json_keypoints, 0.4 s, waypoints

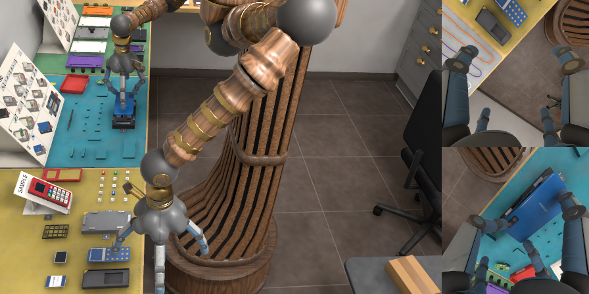R 415 -202 905, 0 3 -100, 100 1 0, 55, tips 0 -36 179, 116 0 177, 0 39 179, -116 0 177. L 262 687 1019, 0 0 -100, 0 -100 0, 195, tips 0 110 179, 110 0 179, 0 -110 179, -110 0 179. Base. Camera 255 1367 1937, -13 -76 -64, -99 9 9
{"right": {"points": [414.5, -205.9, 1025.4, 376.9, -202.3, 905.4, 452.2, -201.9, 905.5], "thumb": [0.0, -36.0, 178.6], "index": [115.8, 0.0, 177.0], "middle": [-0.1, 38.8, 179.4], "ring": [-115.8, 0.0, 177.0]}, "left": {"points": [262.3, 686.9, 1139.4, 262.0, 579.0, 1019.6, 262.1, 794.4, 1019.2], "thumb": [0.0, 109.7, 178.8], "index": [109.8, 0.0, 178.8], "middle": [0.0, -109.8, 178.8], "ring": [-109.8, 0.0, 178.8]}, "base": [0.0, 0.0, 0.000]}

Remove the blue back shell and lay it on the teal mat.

{"right": {"points": [396.5, -361.0, 1025.8, 366.3, -358.7, 905.8, 426.8, -358.3, 905.8], "thumb": [0.0, -20.7, 171.7], "index": [115.7, 0.0, 177.1], "middle": [0.0, 13.8, 168.3], "ring": [-115.7, 0.0, 177.1]}, "left": {"points": [261.9, 686.2, 1139.9, 261.8, 578.4, 1020.0, 261.7, 793.8, 1019.8]}, "base": [0.1, 0.1, 0.000]}
